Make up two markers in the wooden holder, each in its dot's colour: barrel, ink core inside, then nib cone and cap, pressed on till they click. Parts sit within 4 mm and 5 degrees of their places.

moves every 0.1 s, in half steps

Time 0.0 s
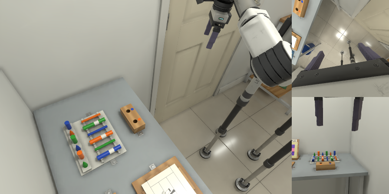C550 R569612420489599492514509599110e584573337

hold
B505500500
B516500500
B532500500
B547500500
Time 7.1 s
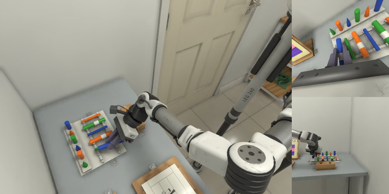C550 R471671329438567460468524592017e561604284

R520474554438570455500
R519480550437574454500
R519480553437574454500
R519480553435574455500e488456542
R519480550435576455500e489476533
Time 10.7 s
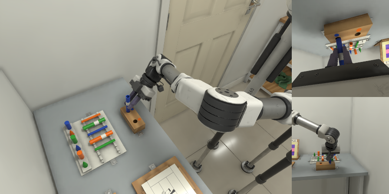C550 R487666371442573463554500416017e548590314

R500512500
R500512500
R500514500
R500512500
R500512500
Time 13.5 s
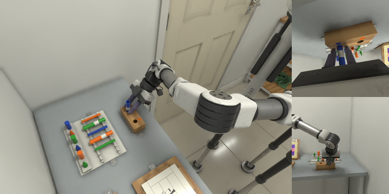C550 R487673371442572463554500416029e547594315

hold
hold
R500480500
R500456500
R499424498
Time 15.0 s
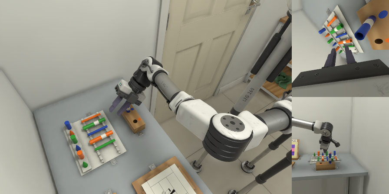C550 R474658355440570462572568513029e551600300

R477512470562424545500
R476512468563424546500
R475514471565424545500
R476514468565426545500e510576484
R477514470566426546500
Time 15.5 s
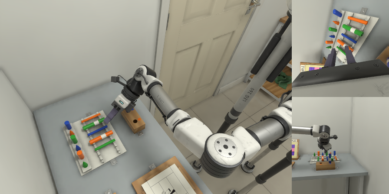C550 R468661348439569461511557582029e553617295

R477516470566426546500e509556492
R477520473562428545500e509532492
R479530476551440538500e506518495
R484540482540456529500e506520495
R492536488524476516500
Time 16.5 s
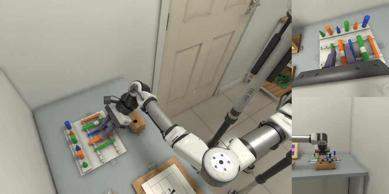C550 R462672341437567460446500584029e555629294

hold
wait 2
R501516502
R501532502499500498500
R498540501
R498536501e498502504
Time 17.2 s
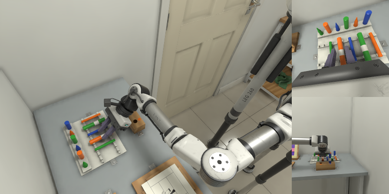C550 R462677341438567459446501584029e555631294

R500528500e497492503
R502518499e497486500
R502510499e500492497
Re498498501
hold
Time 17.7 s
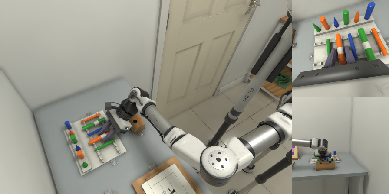C550 R462681341438567459446501584029e555630295

hold
R500500500500500500481
hold
hold
hold
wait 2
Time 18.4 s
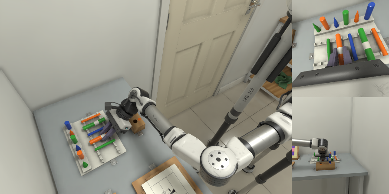C550 R462681341438567459446501584017e555630295

R500480500499502498492
R501460502495506497500
R507444505476526484500
R515442508456550470500
R520446512444566459500
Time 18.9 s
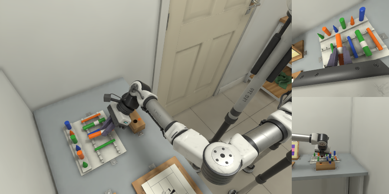C550 R464671342437567460463520591017e554620294

R525458513438570455500
R529470515437572454500
R533474517438574455500
R536478517438574455500
R537482518437574457500
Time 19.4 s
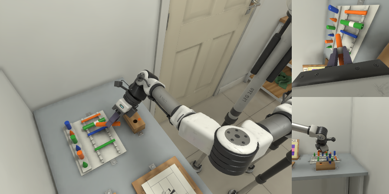C550 R471663345439569462535567565017e554600294

R538486520437574457500
R539488522438576455500
R539488522438576455500
R539486522440576457500e506464510
R538488520440576457500e504490499
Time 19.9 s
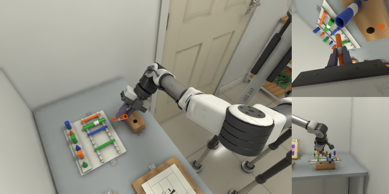C550 R481659351441571463580559486017e556586298

R540488519440576457500e505494496
R541488520441578459500e503500495
R542486522443574462500e502504493
R541498520454558468500e496516495
R537508518468540478500e496508501
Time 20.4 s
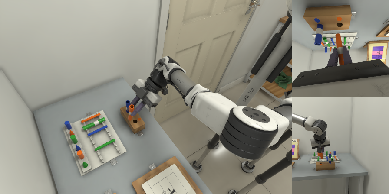C550 R492657356443573464561509421017e557587297

R525516513484522487500
R510516505
R501512502
R498508501
R500504500
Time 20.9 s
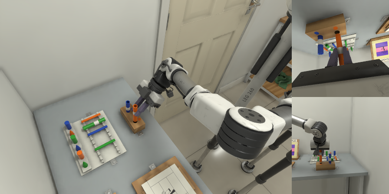C550 R495660358443574464553500415017e556588297

hold
hold
hold
hold
R500504500
R500510500
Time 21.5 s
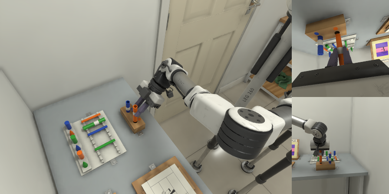C550 R495660357443574464553500415017e556588297

R500512500
R500512500501500502500
R500512500
R500512500
R500514500
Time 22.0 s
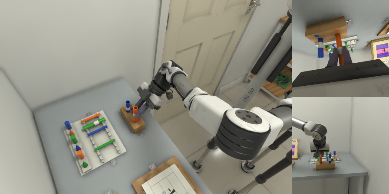C550 R495663358442574465553501415017e555590297

R500502500500500500500
R499494498500500500500
hold
hold
hold
hold
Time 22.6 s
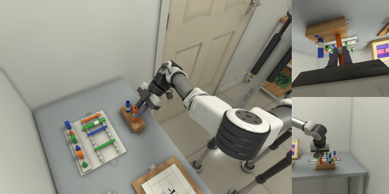C550 R495663358443574465553501415017e555589297

R500494500
R500488500
R500488500
hold
R500498500
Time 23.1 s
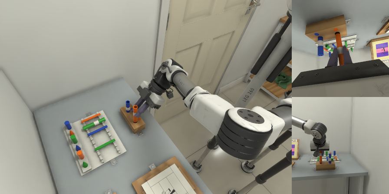C550 R495661358443574465553501415017e556588297

R500498500
hold
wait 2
R498502501
R500504503499500498500
R500508503
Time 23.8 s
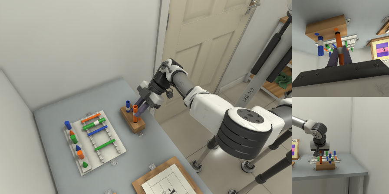C550 R495661358443574465553500415017e555588298

R500510500
R499512498
R500512500
R500512500
R502512499
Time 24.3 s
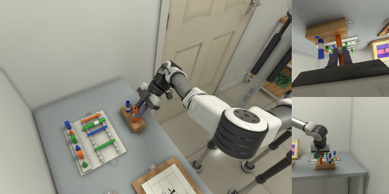C550 R495664358443574464553500415017e555590298

R502512499
R500512500
R500512500
R500512500
R500512500
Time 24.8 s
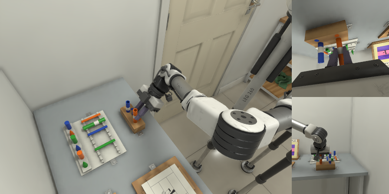C550 R495667358443574464553500415017e554592298

R500512500
R500512500
R500512500
R500512500
R500510500
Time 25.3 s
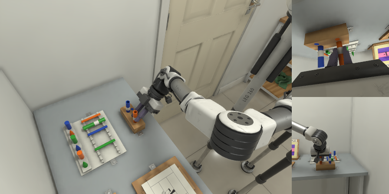C550 R495670358443574464553500415017e553593299

hold
hold
R500500500500500500511
hold
hold
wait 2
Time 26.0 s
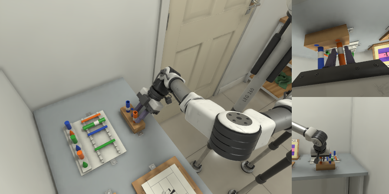C550 R495671358443574464553500415028e553594299

hold
hold
hold
hold
hold
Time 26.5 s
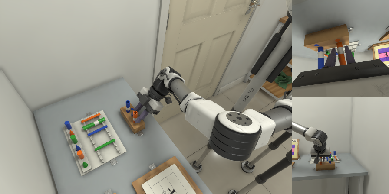C550 R495671358443574464553500415028e553594299

hold
hold
hold
R500480500
R500458500
R497428500
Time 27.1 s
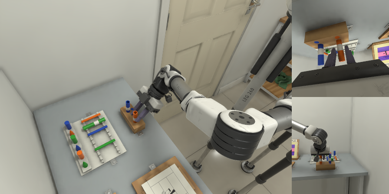C550 R495667358443574464553500415028e554591298

R490416498504496502500
R466438495520474512500
R446476489539448522500
R443504488553430531500e486556493
R455510491558422534500
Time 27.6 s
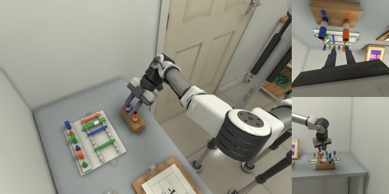C550 R486655356444575465574526438028e555591297

R465512493560420536500
R465512493559420539500
R462514493559420539500
R462512493560420536500
R464510492560420536500e494564502
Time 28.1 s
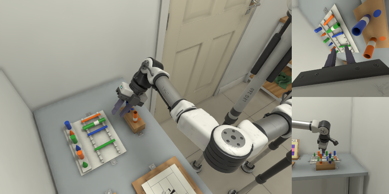C550 R477658354445576465574564521028e553607296

R465510493558420537500
R465512493558418537500
R464512492560418536500
R464512492560420536500
R465512493557420536500
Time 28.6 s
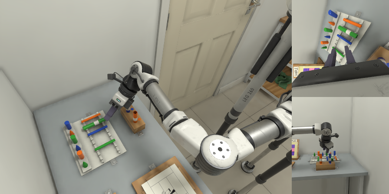C550 R468661352446577466521552583028e551622299

R465514493557418536500e495544522
R466520495554422533500e497530518
R472530495545436528500
R478538495534452521500
R487536498519472513500
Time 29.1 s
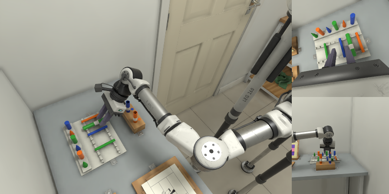C550 R460667351447577466453507588028e551632304

R496524498
R500512500
R500506500
hold
hold
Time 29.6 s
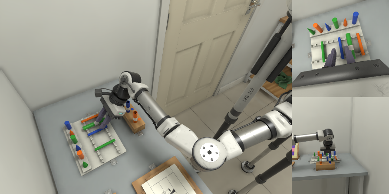C550 R459671350447577465446500584028e551634304

hold
R500518500
R502534499
R502542499
R500534500
R500526500
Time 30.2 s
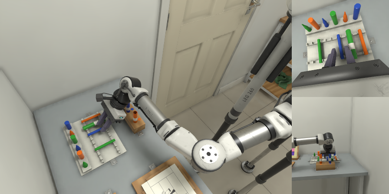C550 R459678350447577465446501584028e552637305

R500520500
hold
hold
hold
R500500500502500499472
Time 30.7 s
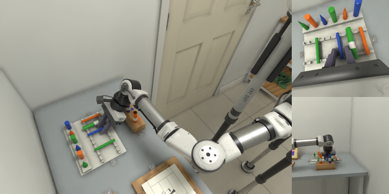C550 R459681350447577466446501584028e552639305

hold
hold
hold
hold
hold
hold
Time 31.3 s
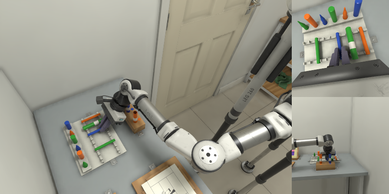C550 R459681350447578466446500584009e552639305

hold
R501480502498502501500
R501460502493508498500
R507438505477530488500
R511430509459556480500
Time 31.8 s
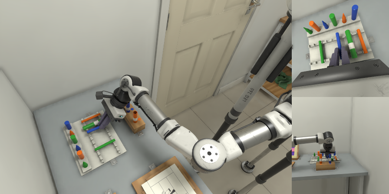C550 R460674351446577465454508588009e551634304

R516434513445572473500
R520446514439578468500
R524456519436578468500
R527460522435578467500
R531462524435578467500
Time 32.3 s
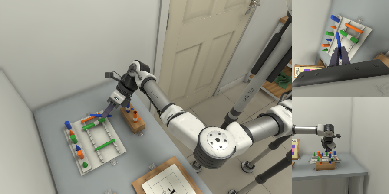C550 R465660355442572463523558578009e549615302

R532464525435578464500
R532466525433576465500
R532466525432574464500
R532466525432574464500
R532466525431572462500
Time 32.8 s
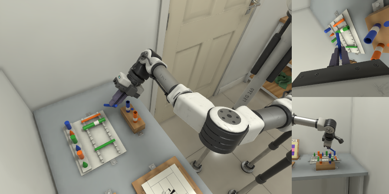C550 R473652361439569461571569511009e550596305

R534468524429572463500
R535466525429572463500
R536464527429570463500e507458520
R536464530432564464500e503474519
R536476530446550470500e501480520
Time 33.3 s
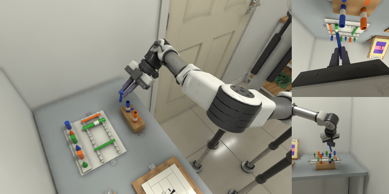C550 R482642368435564459565519427009e552583310

R533486527463534482500
R521502516481516490500
R508512506
R500514500
R500508500
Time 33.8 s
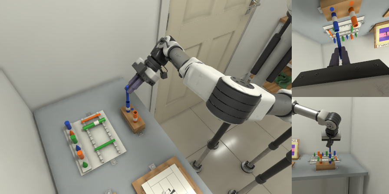C550 R487642372434563458554500416009e552581314

hold
hold
hold
R500502500
R502506499
R502510499
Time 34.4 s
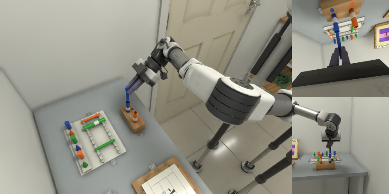C550 R487643372434563458554500416009e551581314

R502512499
R500512500
R500512500
R500512500
R500512500
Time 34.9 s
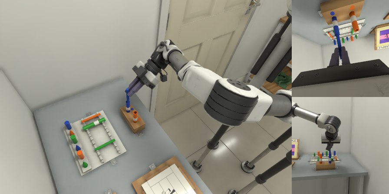C550 R487647371434563458554500416009e551582314

R500512500
R500512500
R500512500
R500512500
R500512500
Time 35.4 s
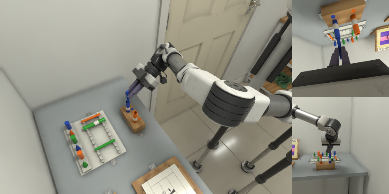C550 R487650372434563458554500416009e550584314

R500512500
R500512500
R500512500
R500512500
R500512500
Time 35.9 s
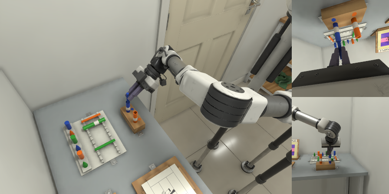C550 R487653371434563458554500416009e550586315

R500512500
R500512500
R500512500
R500512500
R498512501
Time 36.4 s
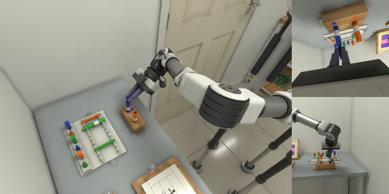C550 R487656371434563458554500416009e549587315

R498508501
hold
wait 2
R500500500498500501519
hold
R500500500500500500500
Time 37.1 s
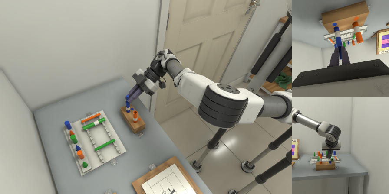C550 R487657372434562458554500416009e549588315

R502500499
hold
hold
hold
hold
R498480501
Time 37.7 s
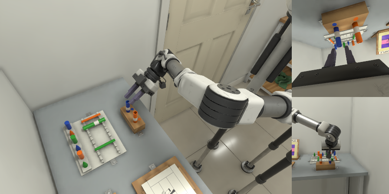C550 R487657372434562458554500416028e549588315

R494464500503498503500
R471474496519482513500
R448500492539462524500
R443516491557446533500
R452516493566438541500e487568488
